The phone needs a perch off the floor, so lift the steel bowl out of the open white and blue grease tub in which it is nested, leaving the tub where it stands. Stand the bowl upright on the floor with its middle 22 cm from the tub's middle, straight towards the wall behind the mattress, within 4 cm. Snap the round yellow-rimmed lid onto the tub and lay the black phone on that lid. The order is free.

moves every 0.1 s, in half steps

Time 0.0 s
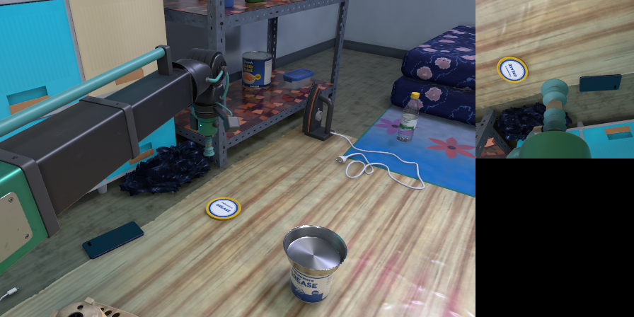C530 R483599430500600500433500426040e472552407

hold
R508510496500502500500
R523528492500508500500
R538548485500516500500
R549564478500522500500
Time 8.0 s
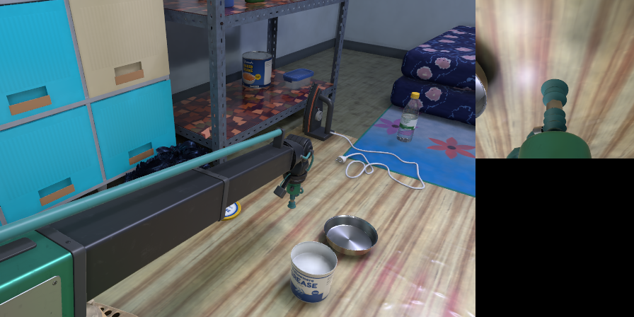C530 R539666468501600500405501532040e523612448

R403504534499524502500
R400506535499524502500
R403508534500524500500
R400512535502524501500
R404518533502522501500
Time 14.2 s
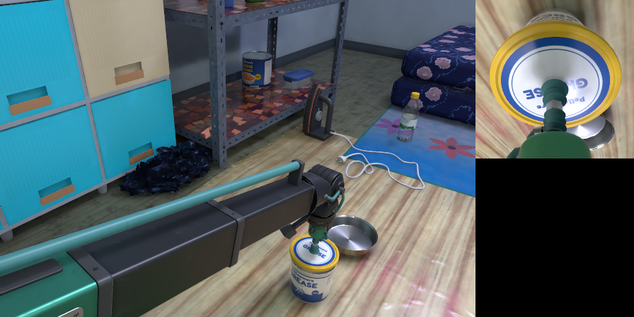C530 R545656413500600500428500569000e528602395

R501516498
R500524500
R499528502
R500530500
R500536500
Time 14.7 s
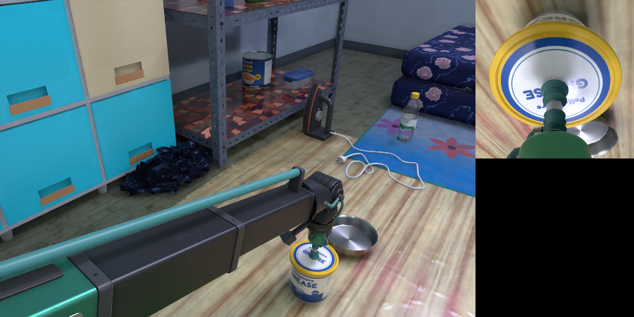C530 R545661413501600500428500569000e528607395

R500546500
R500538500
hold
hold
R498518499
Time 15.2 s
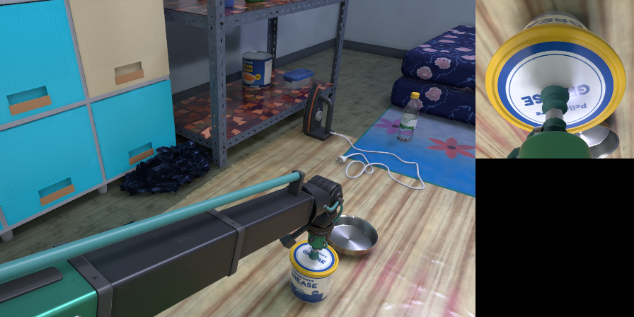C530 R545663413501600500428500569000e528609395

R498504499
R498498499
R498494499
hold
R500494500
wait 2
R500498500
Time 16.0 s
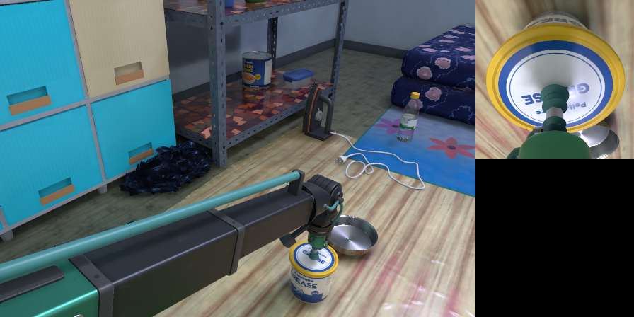C530 R545662413500600500428500569000e528608395

R500500500500500500530
R500502500
hold
hold
hold
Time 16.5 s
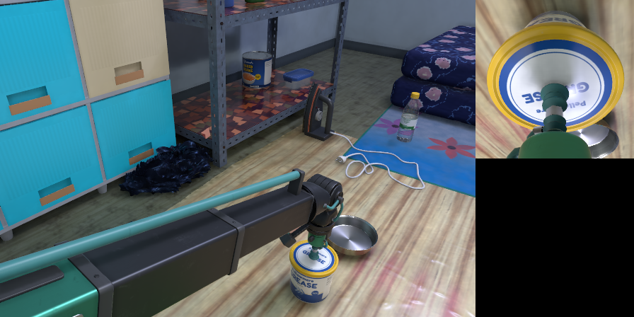C530 R545662413500600500428500569040e528607395

hold
R500500500
R497476500
R490450503
R464436509
R434440517
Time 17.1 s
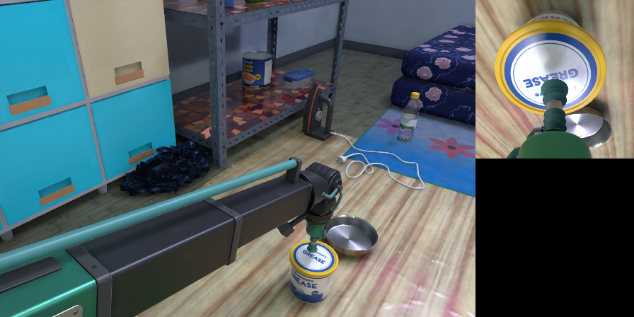C530 R543655413500600500428500569040e525599395

R408466523
R400496525
R393510527
R392514529
R390514528
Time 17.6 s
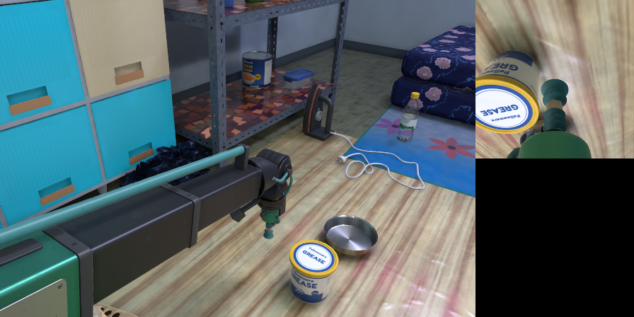C530 R515651421501600500428501569040e500597401

R393514527
R393514527
R393514527
R394512526
R396514527
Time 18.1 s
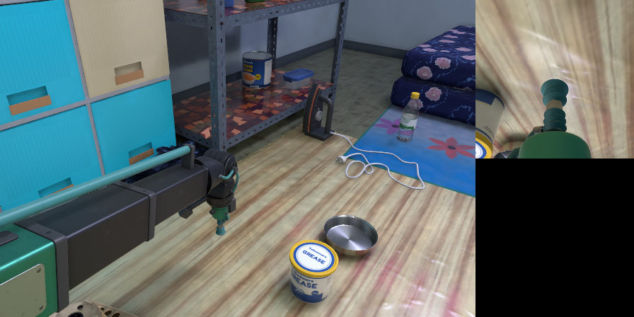C530 R486654428501600500428501569040e475600406

R392514529
R396514527
R394514526
R393514527
R392514529
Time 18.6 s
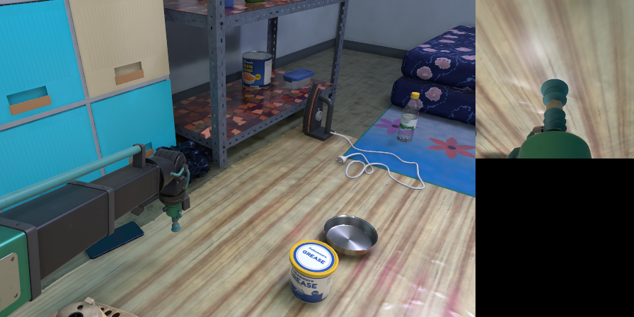C530 R457658435501600500428501569040e449603413

R393514527
R393516527
R396518527
R393522527
R396524527
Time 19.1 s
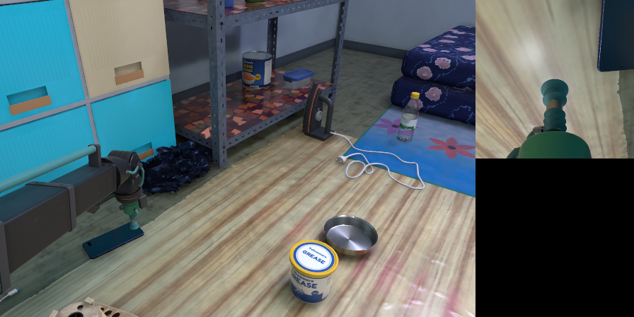C530 R431662442501600500428501569040e424607419

R396526527
R401526526
R419522521
R444516514
R474508506
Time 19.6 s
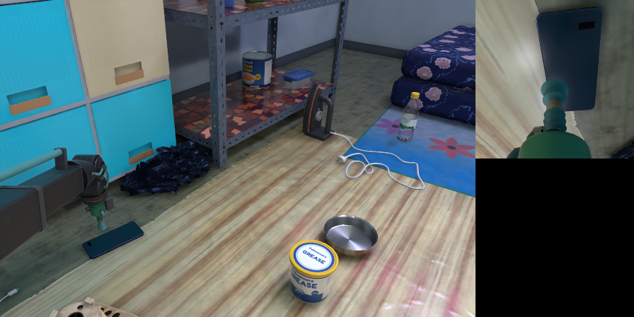C530 R405669449501600500428501569040e404613425

R492504501
hold
hold
R508514513500500500460
R515532528
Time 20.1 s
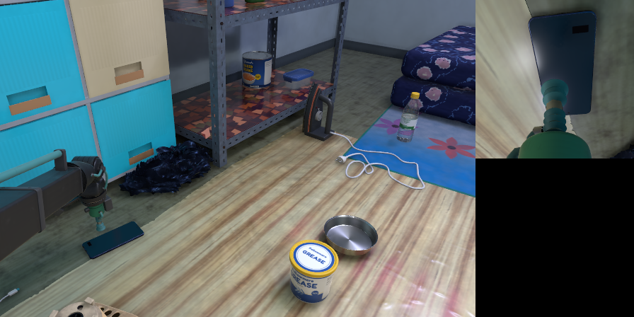C530 R405671451500600500428500569040e404614426

R519550535
R518556534
R513554524
R508546510
R503534502
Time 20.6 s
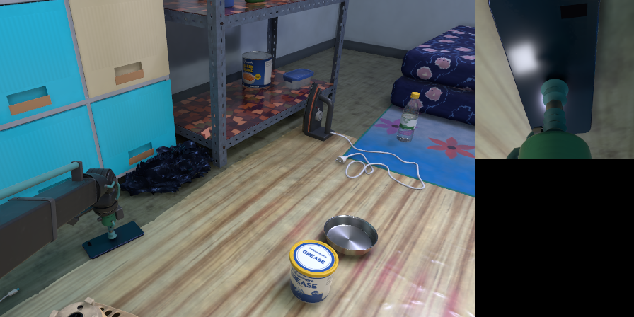C530 R408685457500600500428500569000e407627434

R502522501
hold
R500506500
hold
hold
R500480500
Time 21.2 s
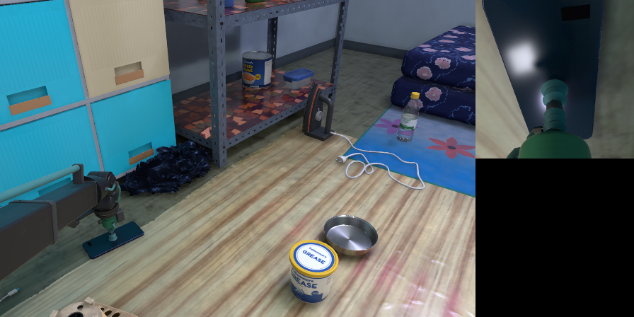C530 R408686457500600500428500569000e407629434

R504456498
R526436491
R545436485
R535458488
R512486496
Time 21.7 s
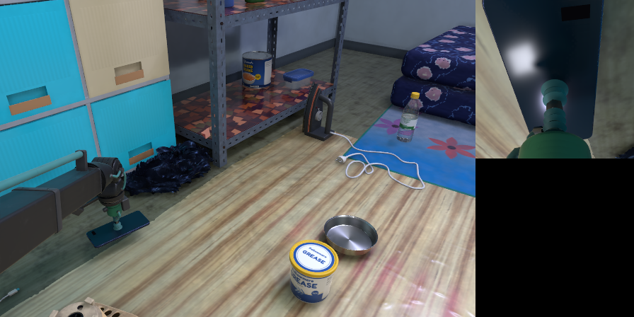C530 R415674455500600500428500569000e413617431

hold
hold
R525490493
R553480483
R579472475
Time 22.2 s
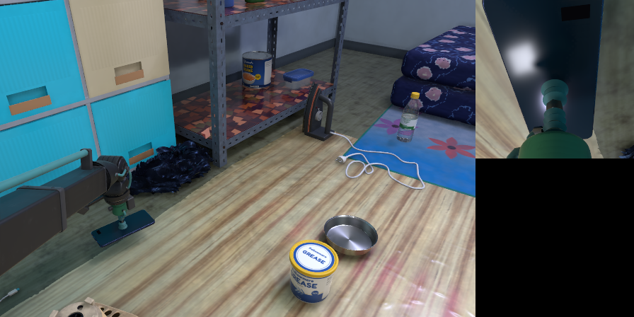C530 R420672453500600500428500569000e418615430

R592468469
R596466467
R599464467
R598466468
R601466468
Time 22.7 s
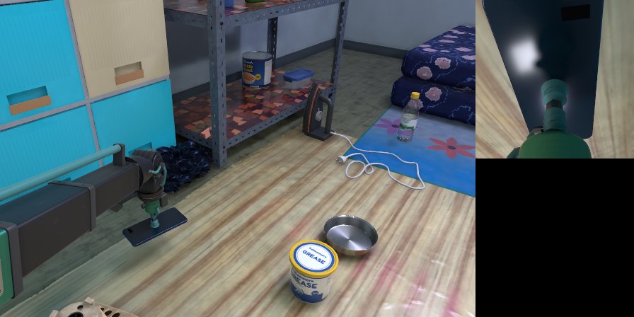C530 R443664446500600500428500569000e440607421

R598466468
R598464468
R598464468
R599466467
R599470467
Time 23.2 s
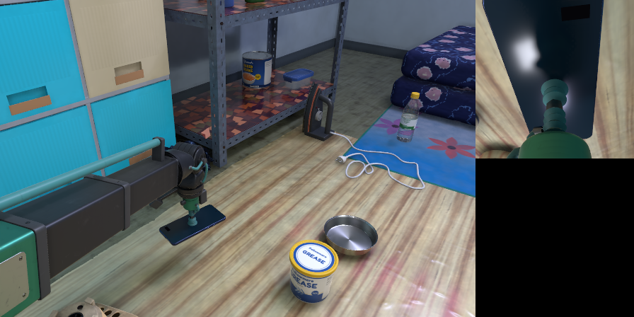C530 R470654437500600500428500569000e464599413

R601474468
R603476467
R603480467
R602484466
R605488466
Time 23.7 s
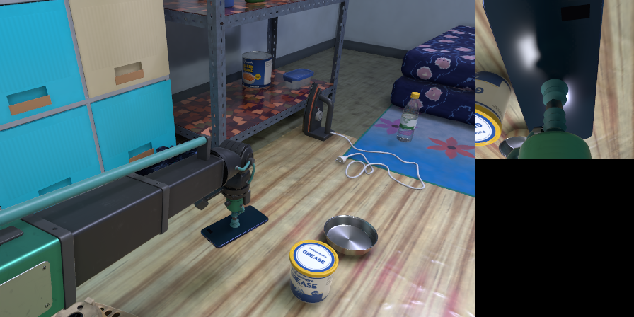C530 R500648427500600500428500569000e488595406

R605492466
R603496467
R603498467
R602500466
R602506466
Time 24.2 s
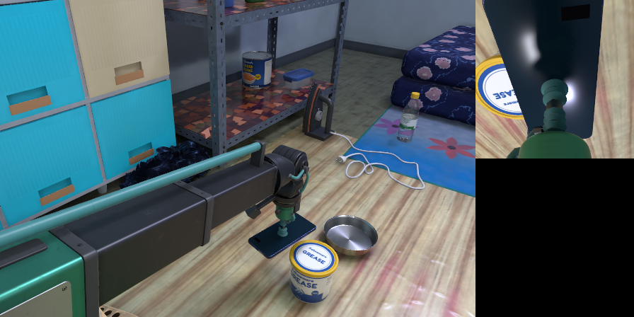C530 R528647418500600500428500569000e513594398

R595518469
R569536478
R540548489
R515542496
R504528498
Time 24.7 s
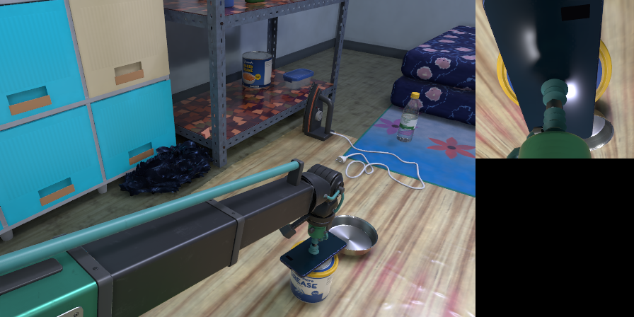C530 R544657413500600500428500569000e528603395

R498514499
R500508500500500500530
hold
hold
hold
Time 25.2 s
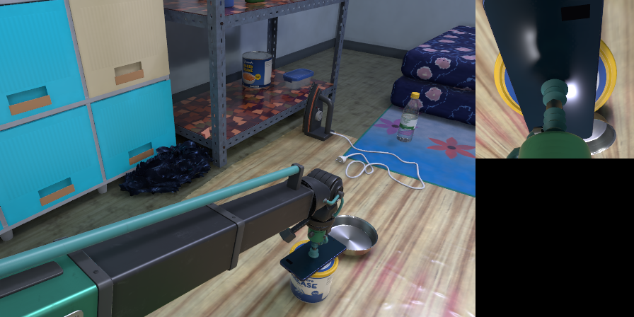C530 R544659412500600500428500569040e528604395

hold
hold
hold
hold
R498474499
R497446498
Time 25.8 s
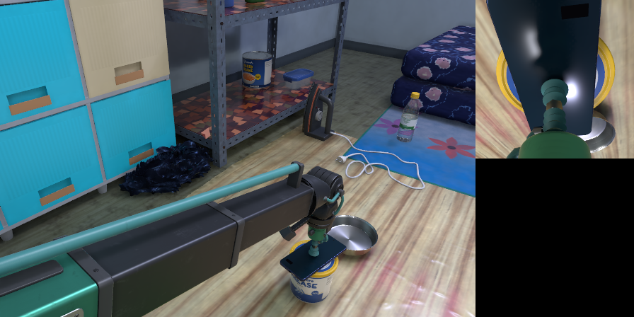C530 R544657412500600500428500569040e528603395

R493420493
R488406486
R477402477
R473412472
R482446480
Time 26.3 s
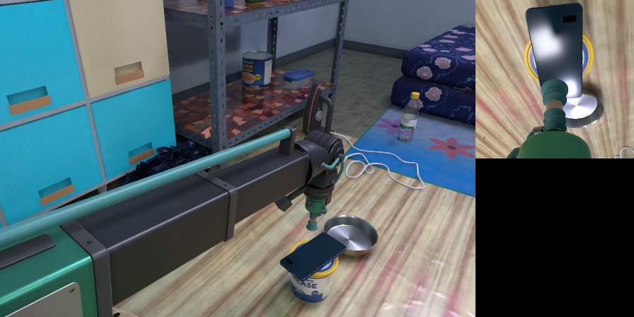C530 R539632407500600500428500569040e523582390

R495482494
R500500500
hold
hold
hold
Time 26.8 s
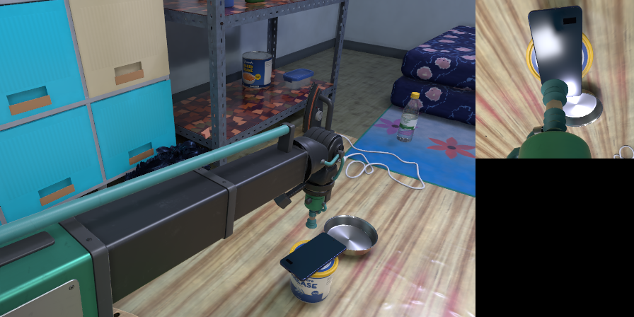C530 R539631407500600500428500569040e522580389

hold
hold
hold
hold
hold
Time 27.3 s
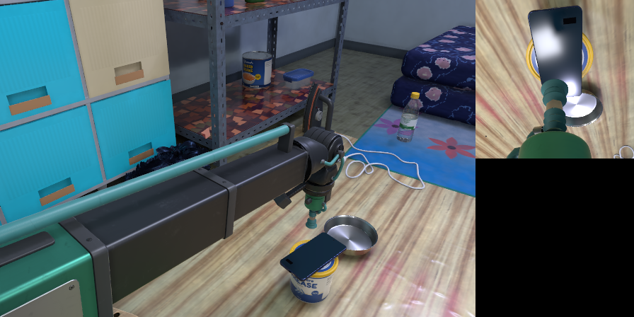C530 R539631407500600500428500569040e522580389

done
